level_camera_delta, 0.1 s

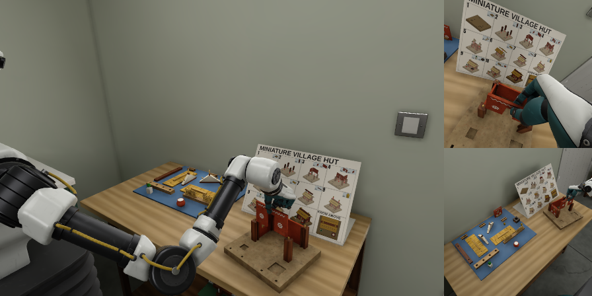R 137 484 768, -15 96 22, 78 -2 62, 0, tips 15 38 125, 16 55 126, 7 45 65, -10 42 57, -22 41 53. Base. Camera 665, -2 33 94, 100 5 0

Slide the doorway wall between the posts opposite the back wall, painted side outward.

R500503500501500500501t501507498i501492497r500499500l500500500 B500500500
